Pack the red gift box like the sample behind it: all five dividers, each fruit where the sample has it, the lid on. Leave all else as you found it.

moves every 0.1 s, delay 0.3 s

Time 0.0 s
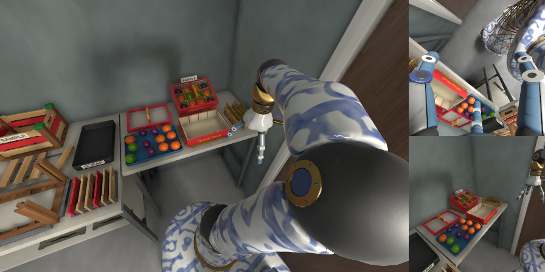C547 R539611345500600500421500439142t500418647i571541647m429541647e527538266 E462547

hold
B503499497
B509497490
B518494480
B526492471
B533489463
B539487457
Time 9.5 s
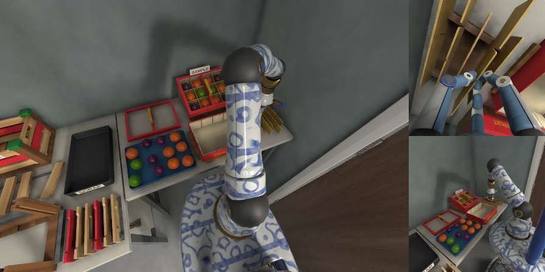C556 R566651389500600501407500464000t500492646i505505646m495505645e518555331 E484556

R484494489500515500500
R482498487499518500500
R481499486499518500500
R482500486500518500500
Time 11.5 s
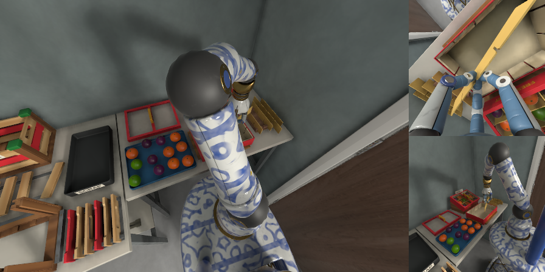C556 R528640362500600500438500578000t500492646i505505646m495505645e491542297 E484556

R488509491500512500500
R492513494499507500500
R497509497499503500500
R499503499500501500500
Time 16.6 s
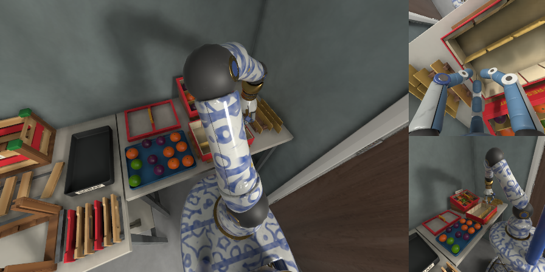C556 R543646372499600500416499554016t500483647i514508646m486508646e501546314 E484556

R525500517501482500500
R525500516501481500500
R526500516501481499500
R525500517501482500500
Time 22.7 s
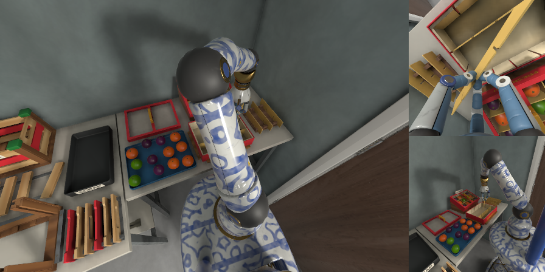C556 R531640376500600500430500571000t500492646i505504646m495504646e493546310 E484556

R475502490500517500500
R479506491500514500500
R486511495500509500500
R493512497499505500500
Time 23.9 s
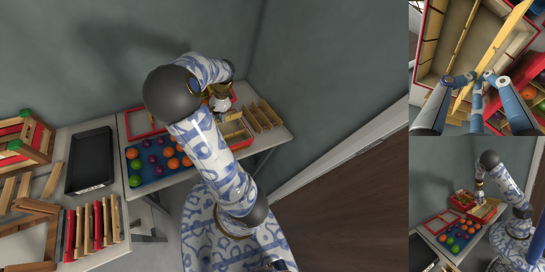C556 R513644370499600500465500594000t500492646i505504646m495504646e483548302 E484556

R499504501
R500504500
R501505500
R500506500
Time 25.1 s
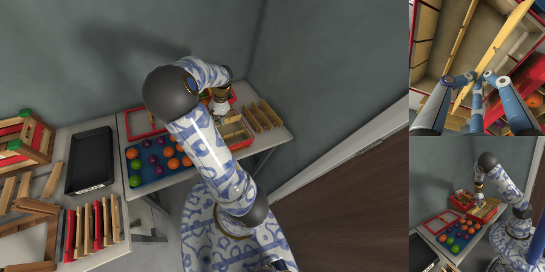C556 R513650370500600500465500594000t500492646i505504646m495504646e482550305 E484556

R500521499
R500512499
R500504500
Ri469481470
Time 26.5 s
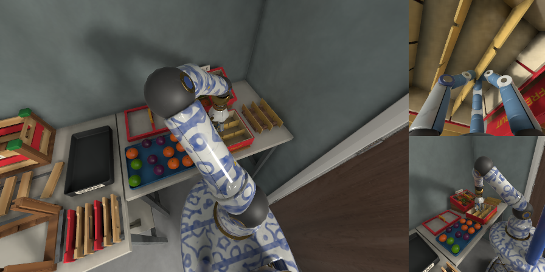C556 R513660371499600501465499594004t500489647i507506646m493506646e480554310 E484556

R504469500500504500500t500498501e503492489
R509476502499508500500t500500501i502500501
R514487505499513501500
R518496507500517501500
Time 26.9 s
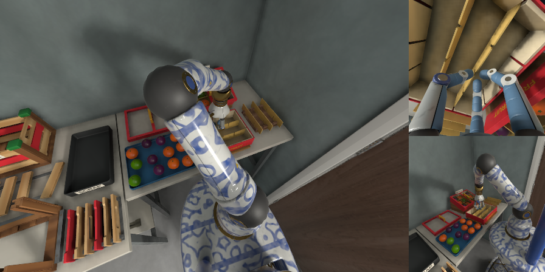C556 R513651371499600501467499594015t500483646i513508646m487508646e481550305 E484556

R520499508500518501500
R520499507500519501500
R521500507500519500500
R520500507500518500500e500510516
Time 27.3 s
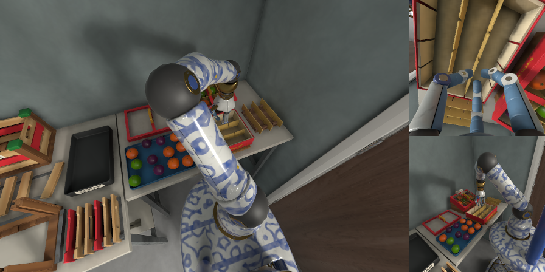C556 R520646373498600501488499599017t500483647i514508647m486508646e483552309 E484556

R520500507500519501500
R520500507500519501500
R520500508501518501500
R519500508501518501500
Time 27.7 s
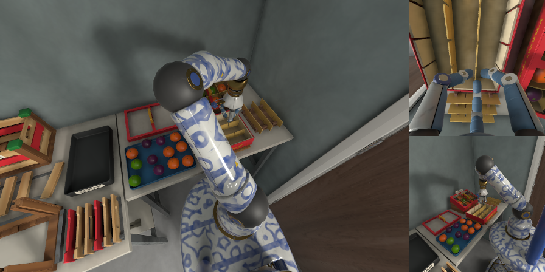C556 R529646376498600501517500599017t500483647i514508647m486508646e484556316 E484556

R520500507500518500500
R520500507500519500500e504511515
R519500507501519500500e505511514
R520500507501519500500e507509513
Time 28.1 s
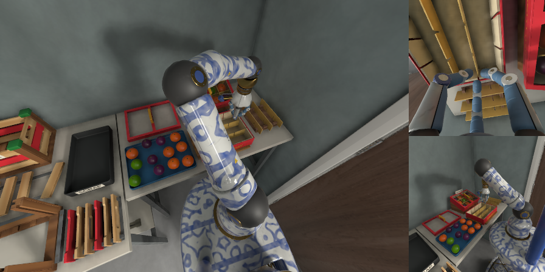C556 R538646379496600502544500590017t500483647i514508647m486508646e487559323 E484556

R520500507501518501500e509508514
R520500507501518501500e509508513
R520500508501518500500
R519500507501518500500
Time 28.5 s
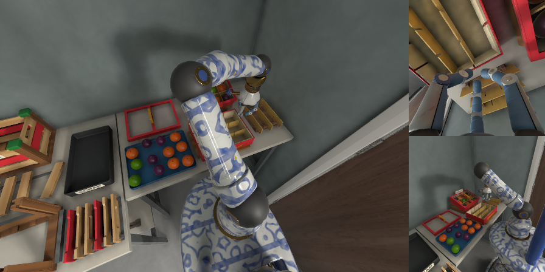C556 R547646382497600503568500573017t500483647i514508647m486508646e490563329 E484556

R519502507501518500500
R518505506501517500500
R513510505501513500500
R508514503501508500500
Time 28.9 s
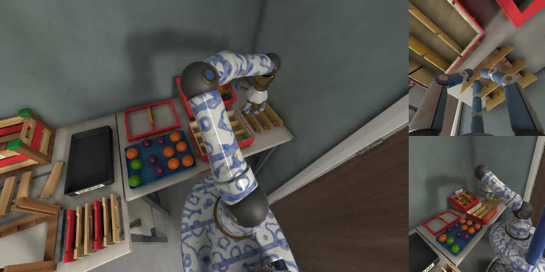C556 R556646386497600505586500551017t500483647i514508647m486508646e495567335 E484556

R504510501
R502504500500501500500
hold
hold
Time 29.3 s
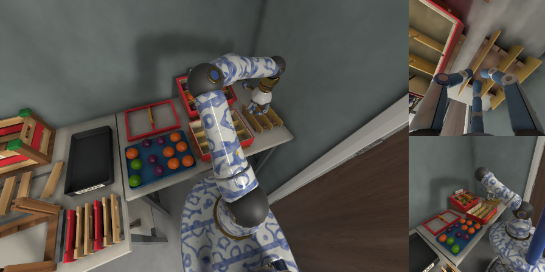C556 R561651388498600507594500535017t500483647i514508647m486508646e497570338 E484556

hold
R499507500e498506503
R498516500500499500500e497509505
R498518500e499507505
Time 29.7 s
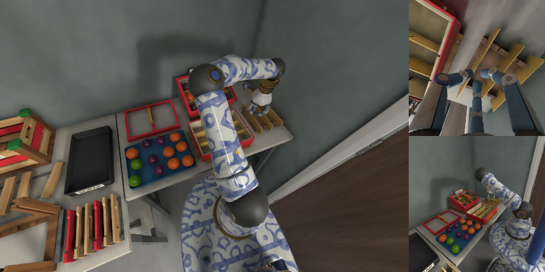C556 R561651388498600507594500535017t500483647i514508647m486508646e497570338 E484556

R500515499e500506504
R500508500
hold
R500500499
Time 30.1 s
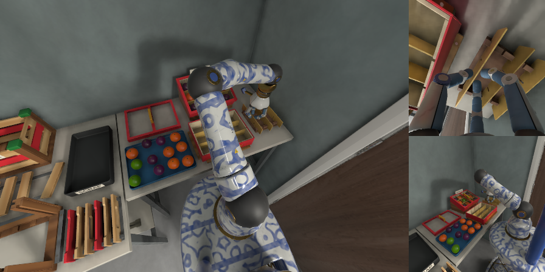C556 R561658388498600507593500536017t500483647i514508647m486508646e497574340 E484556

hold
Rt500503500i497498500m502498500
Rt500505500i495497500m504497500
Rt500505500
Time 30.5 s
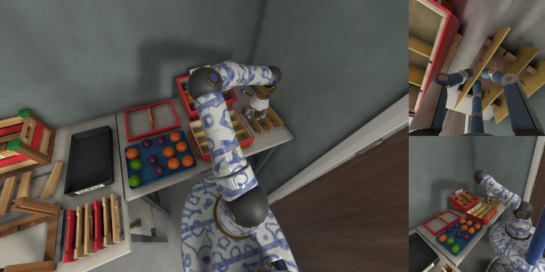C556 R560659388498600507593500536017t500483647i514508647m486508646e496574340 E484556

Rt500505500i495497500m504498500
Rt500505500i495497500m504498500
Rt500500499i495497500m504497500
Rt500502499i497498498m502499499
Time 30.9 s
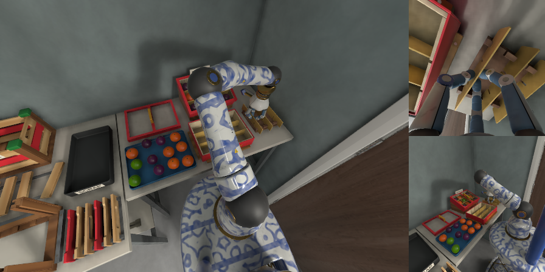C556 R561659388498600507593500536007t500488647i510506647m490506647e496574340 E484556

Rt500513493i485491489m514491490
Rt500524485i475484478m525485479
Rt500529479i469480469m531481470
R500498500t500528480i470481471m530482472
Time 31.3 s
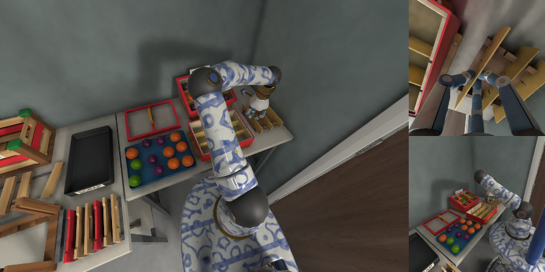C556 R561659388498600507593500536001t500490647i506504646m493505646e497574340 E484556

R500488500t500527481m530482471
R500475501
R500465501i470481470
R498462499e499486490
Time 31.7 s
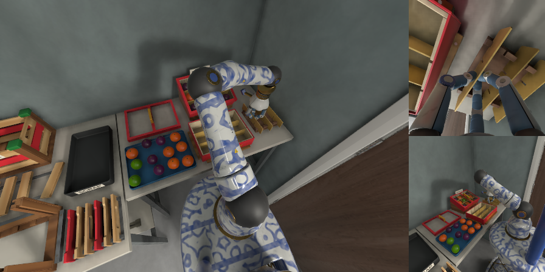C556 R560657387498600507593500536000t500492645i505504645m495504645e496573339 E484556

R489469493e491487486
R478480486e483487481
R468490479e474488475
R461497474e468489469
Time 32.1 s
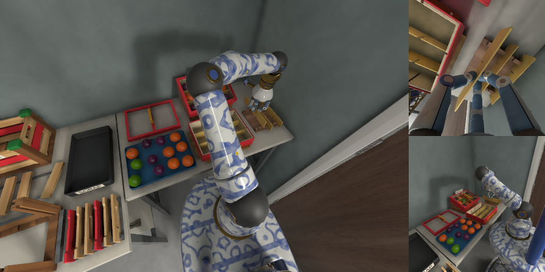C556 R558642386498600507593500536000t500492645i505504645m495504645e495566334 E484556

R457500473e467491466
R456500475e468494464
R455500476e469497463
R454499477e470499461
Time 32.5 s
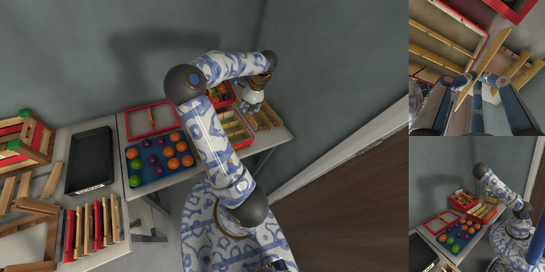C556 R542640376498600507593500536000t500492645i505504645m495504645e481561321 E484556

R454499478500500500500e472502460
R454501478e474505460
R455502479e477507462
R459504481e481508465
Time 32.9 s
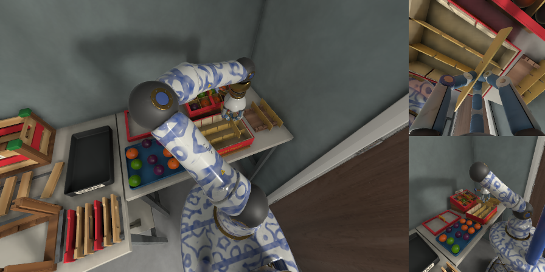C556 R522639366498600508593499536000t500492645i505504645m495504645e468560303 E484556

R471509487e487507477
R483512493e493506489
R492509497e496503496
Re499501499
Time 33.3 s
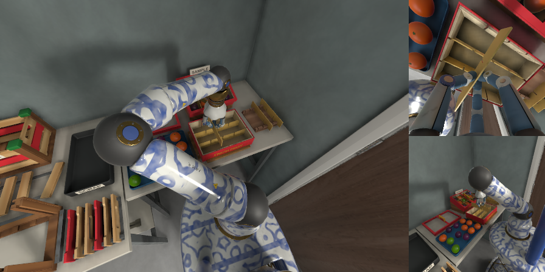C556 R504642358498600507593499536000t500492645i505504645m495504645e459564288 E484556

R500500500
hold
R500500500
hold
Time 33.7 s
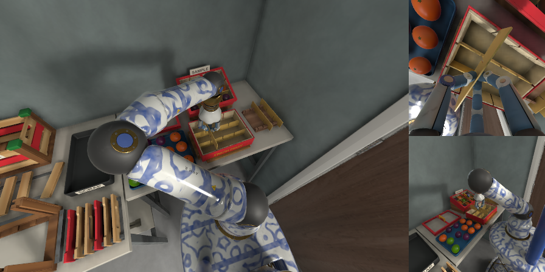C556 R502644357498600507593500536000t500492645i505504645m495504645e458565287 E484556

hold
R500502500
R500505501500500501500
R500505501
R500505500
R500505500
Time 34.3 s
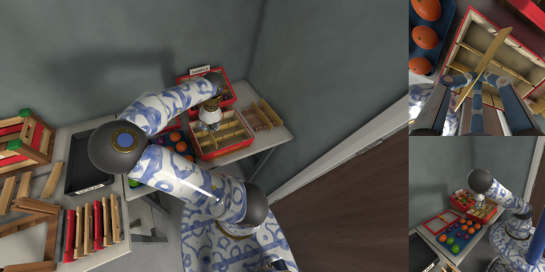C556 R502645357497600507593500536000t500492645i505504645m495504645e458565288 E484556

R501505500
R501506500
R500506500
hold
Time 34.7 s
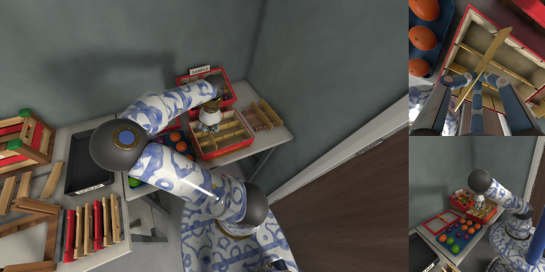C556 R502647357497600507593501536000t500492645i505504645m495504645e458565288 E484556

hold
hold
hold
R500512499
R500525499499499499500
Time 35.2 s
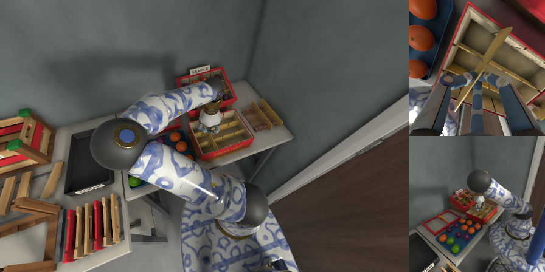C556 R502649357497600507593501536000t500492645i505504645m495504645e458566289 E484556

R500527500e494511510
R500523500m529482472e494511509
R500514499
hold
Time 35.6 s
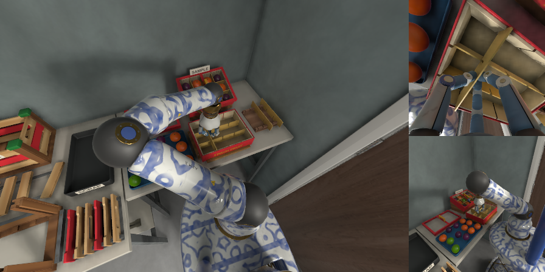C556 R502657357498600506593500537000t500492645i505504645m495504645e457569292 E484556

hold
R501501501t500514492i483489487m516490488
Rt500499500i499500500m501500500
Ri501500500m499500500
R501501501t500499500i501501500m499501500
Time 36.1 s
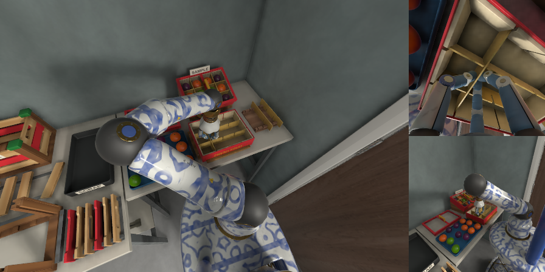C556 R502661357498600506593500537000t500492645i505504645m495504645e456570293 E484556

R501499500t500499499i501501499m498501499
R500495500t500498500i502501500m497501500
R500483500t500495500i507503500m493503501
R500472500t500495501i508503501m493503502
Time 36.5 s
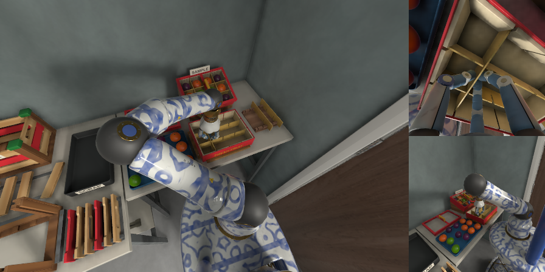C556 R502660357498600506593500537002t500489646i506505646m494505645e456570294 E484556

R504471502t500497501i506502501m495502501
R511476506e506493503
R523485513e510495519
R535492519e516494532
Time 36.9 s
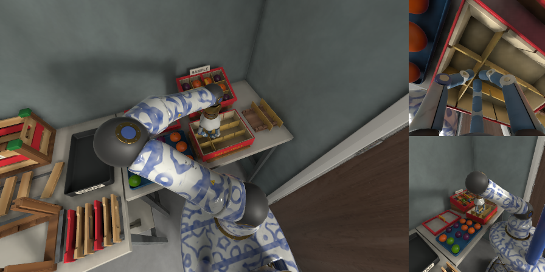C556 R503652357497600506593500537015t500484646i513508646m487508646e458566290 E484556

R542497521e521495539
R543499522e523497540
R544500523e525500539
R545500523501501500500e527502538
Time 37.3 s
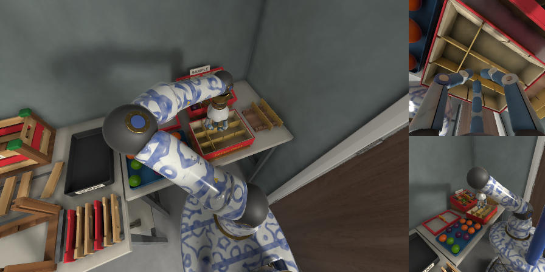C556 R515646364497600506593500537017t500484647i514508646m486509646e465563303 E484556

R544500522e529503536
R543501522e530505534
R544501522e532507533
R544500522e533508531
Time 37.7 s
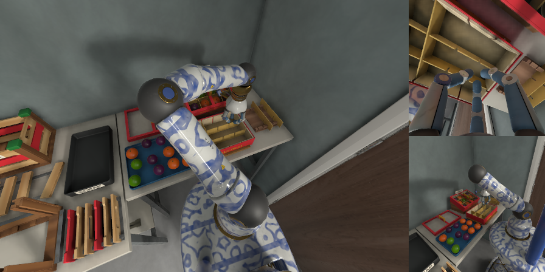C556 R535646373497600506593501536017t500484647i514509646m486509646e478564320 E484556

R544500522e535509529
R543501522e536511526
R542503522e536513524
R539506520e534515521
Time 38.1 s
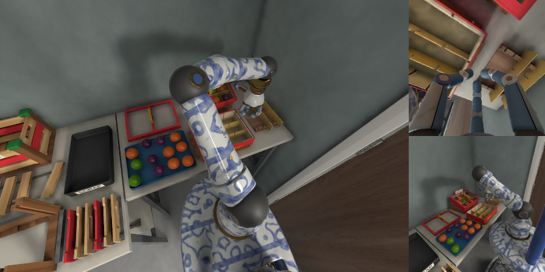C556 R554646383497600506593500536017t500484647i514509646m486509646e493568335 E484556

R527510514
R514513507
R505509503501501500500
R502504502
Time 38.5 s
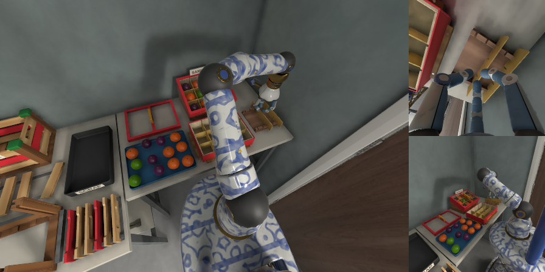C556 R572648392497600506593500536017t500484647i514509646m486509646e508574344 E484556

hold
hold
hold
R499507498500499500500
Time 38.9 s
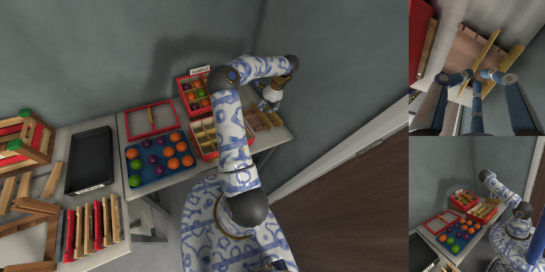C556 R575651393497600507594500535017t500484647i514509646m486509646e509575345 E484556

R499515498
R499517499
R500515499
R500509499
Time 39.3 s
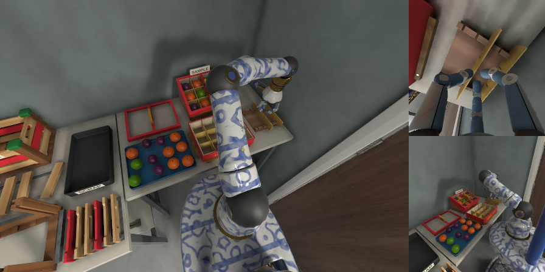C556 R575654393497600507593500536017t500484647i514509646m486509646e509576345 E484556

R500503500
hold
hold
Rt500503500i498499500m501499500
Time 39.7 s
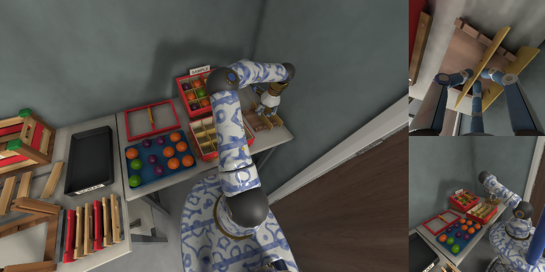C556 R575659393497600507593500536017t500484647i514509646m486509646e509577346 E484556

Rt500506500i496497500m503498500
hold
R500500500499500500500t500506500i496497500m504498500
Rt500506500i496497500m504498500
Rt500501499i500500499m504498500
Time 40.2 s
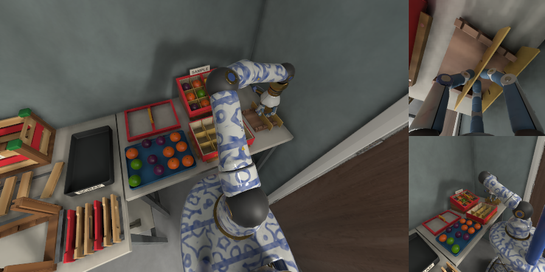C556 R575659393497600507593500536010t500489647i512507647m488507646e509577346 E484556

Rt500503499i498499499m501499500
R500500500t500513492i485491490m513491491
Rt500524485i473484479m524485480
Rt500530479i468480471m531480471
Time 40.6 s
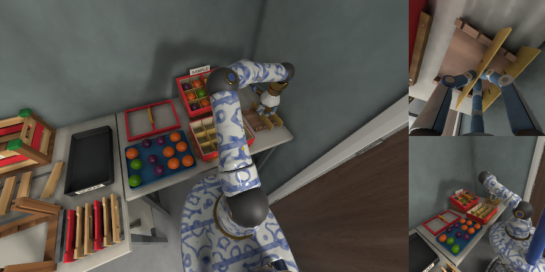C556 R575659393497600506593500536006t500490647i510507647m491506647e509578346 E484556

R501497500i472480474m528481473
R501487500i473480475e498497498
R500476500t500528480i474480475m527481474e497493496
R500467500e499487493
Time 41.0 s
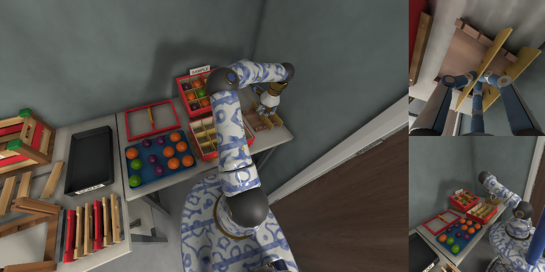C556 R574658393497600506593501536000t500493646i505505644m494505644e509578346 E484556

R498462499e498484490
R488469494e490484487
R478480489e480485484
R467489483500500500500e469486480
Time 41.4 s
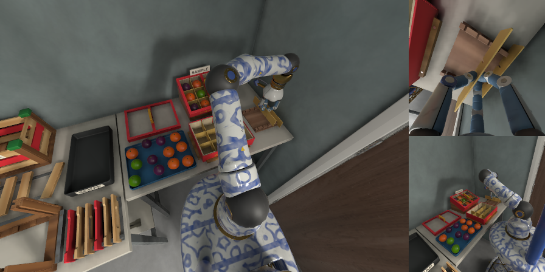C556 R574645392497600506593500536000t500493646i505505644m494505644e508573343 E484556

R459496478i475479475m527480474e462486475
R456499476e462487472
R456500476e463490470
R455500476e464492468
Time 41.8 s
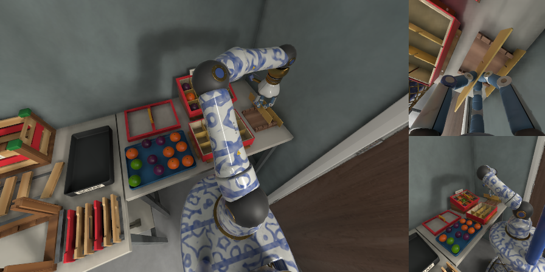C556 R560639385498600507593500536000t500493646i505505644m494505644e496566334 E484556

R455500476e466493465
R455500476500500500500e468495463
R456500476t500528479i476478475m526480474e469498462
R457501477e472500463
